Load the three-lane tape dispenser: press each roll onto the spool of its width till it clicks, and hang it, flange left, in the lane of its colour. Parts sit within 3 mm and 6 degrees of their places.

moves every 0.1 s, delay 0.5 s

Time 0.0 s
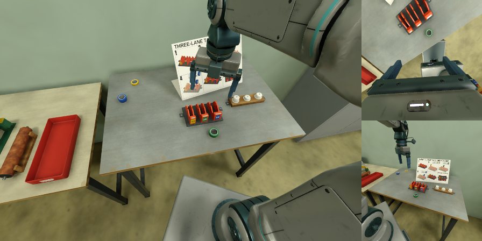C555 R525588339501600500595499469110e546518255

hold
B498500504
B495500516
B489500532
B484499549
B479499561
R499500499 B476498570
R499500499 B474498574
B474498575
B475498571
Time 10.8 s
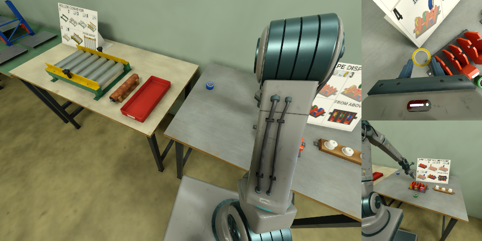C555 R607647366538590521548500412047e544534304

R546501467500516500500
R547501469500516500500
R548502472500516500500
R550501474500515499500
R551502476500515500500
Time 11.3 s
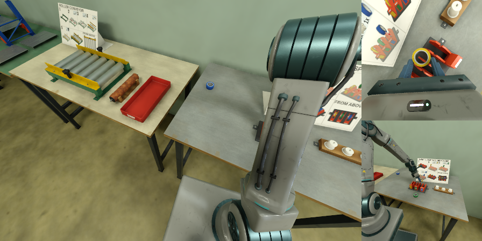C555 R628647346543590509520500402047e549533303

R552502479500516500500
R553503481500515500500
R554505484500513499500
R552506486500509499500
R543508490500505499500
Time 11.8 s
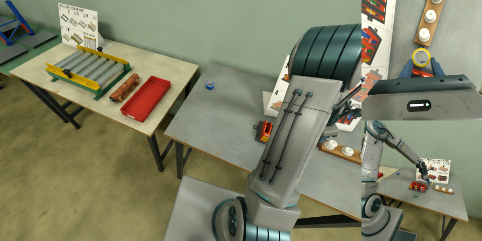C555 R653647331544590496492500400047e563538307

R531509495500502500500
R516509499
R505508499
R500505500
R499503500
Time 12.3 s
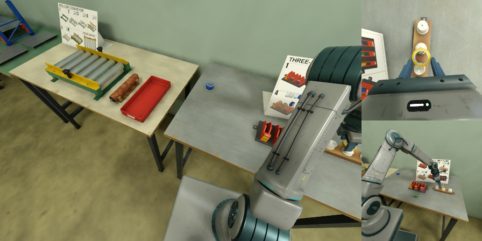C555 R680650322542590486470500405047e581549312

R500502500
hold
hold
hold
R498504499500500499500
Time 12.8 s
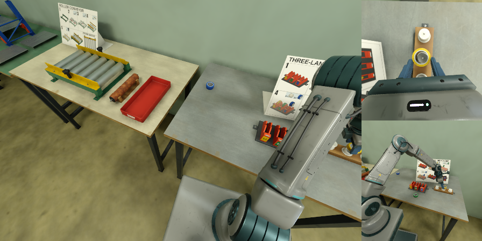C555 R686654321541590486469500405047e589554313

R497507498
R497509498
R499509500
R500511500
R500512500
R500513499
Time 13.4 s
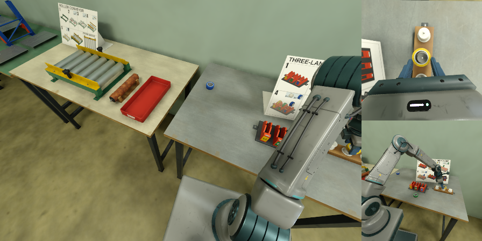C555 R685655321542590486469500405047e589554313

R500512500
R499513500
hold
hold
hold
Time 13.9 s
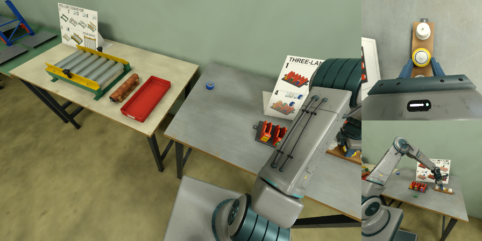C555 R685660321543589486469500405047e590557315

hold
R500506500
R500500500
R500493500
R498485500
R491474503502501504500
R482469507504501510500
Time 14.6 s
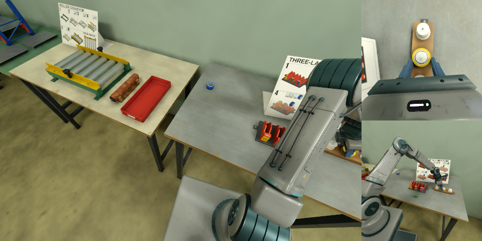C555 R686660321544589486469500405047e590557316

R476471510506501515500
R472478510507501517500
R470483512507501519500
R468486513508501519500
R467488513508501519500
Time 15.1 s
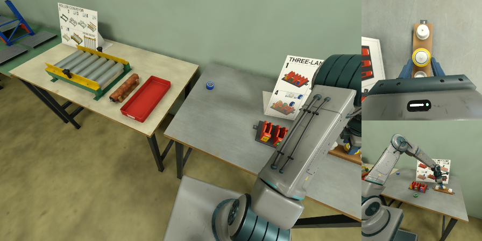C555 R683653322539591487468500405047e588553313

R467490512508501519500
R467491512508501520500
R467492513508501520500
R467493513508501519500
R467495513507501519500
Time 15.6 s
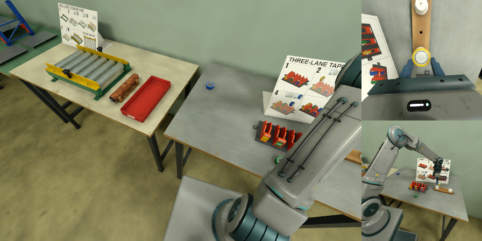C555 R668643328509600499466502406047e588545302

R467496512507501519500
R467496513508501519500e507504499
R467497512508502519500
R467497513508502519500
R468498512508501519500
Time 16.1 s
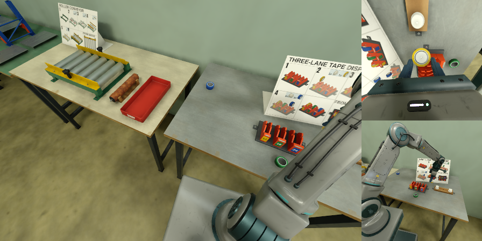C555 R651638334476596513463503407047e591542297

R468499512508501519500
R468500512507501519500
R468500512507501519500
R467502512508501519500
R466504513508501518500
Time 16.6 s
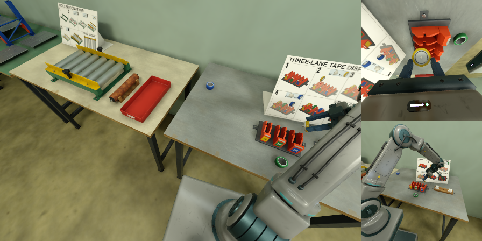C555 R634637341447581526459503409047e595544295

R468506512505501512500
R473508510502501506500
R484509506
R494509502500500501500
R500506500
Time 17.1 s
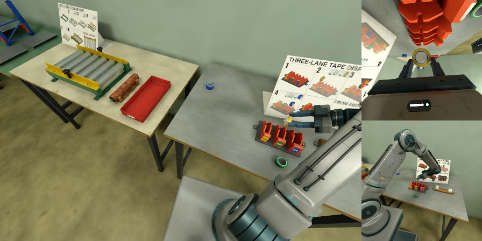C555 R617637347424554537457501410047e600548296

R500503500
R500501500
R500501500
R500501500
hold
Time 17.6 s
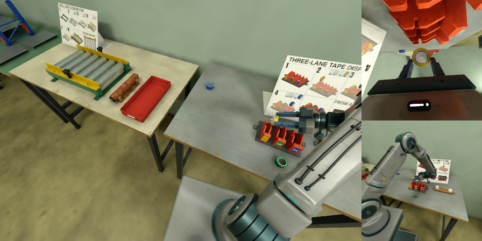C555 R607641351420546539456500410047e601550298

hold
R498503501
R497507502
R497509502
R499509501
R500509500500501500500
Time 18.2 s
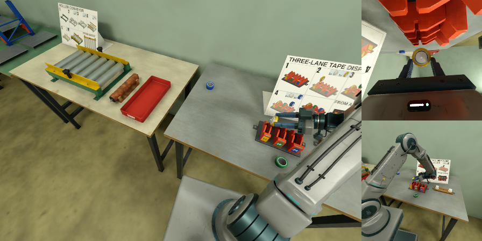C555 R607642351420546539456500410047e601551298

R500511500
R500514500
R500516500
R500513500
R500508500
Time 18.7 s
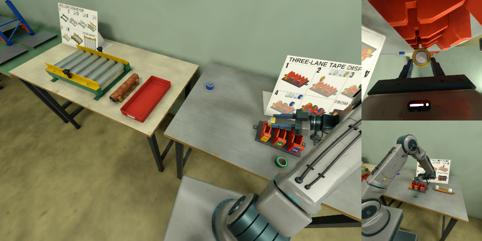C555 R606646351420546539456500410047e602552299

R500504500
hold
hold
hold
R500500500500500500517
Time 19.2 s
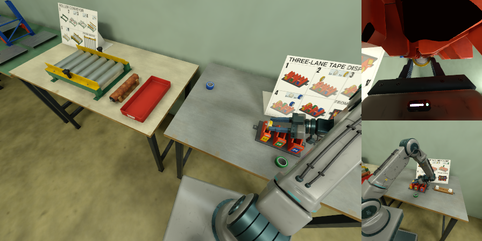C555 R606652351420546540455500410047e605556301

hold
hold
hold
hold
hold
R500489500
